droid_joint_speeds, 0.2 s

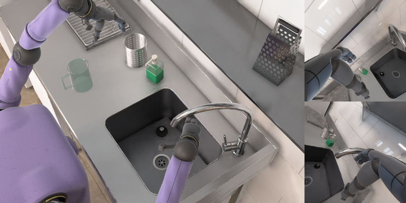R joints 122 55 -91 88 108 -58 -5, 587 -262 1212, 20 16 -97, 74 62 25, 83, tips 17 -11 104, 26 92 107, 7 92 107. L joints 156 -2 -109 25 117 -103 26, 498 101 1474, 0 0 -100, -100 0 0, 83, tips 17 11 104, 26 -92 107, 7 -92 107. Torso joints 320. Camera 124 -771 2372, 31 50 -81, 84 -55 -2

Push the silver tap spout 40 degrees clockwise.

[-0.02, -0.16, -0.01, -0.04, -0.10, 0.08, 0.14, 0.00, 0.000, 0.000, 0.000, 0.000, 0.000, 0.000, 0.000, 0.000, 0.000, 0.00, 0.00, 0.00, 0.00, 0.00, 0.00, 0.00, 0.00, 0.000, 0.000, 0.000, 0.000, 0.000, 0.000, 0.000, 0.000, 0.000, 0.000]
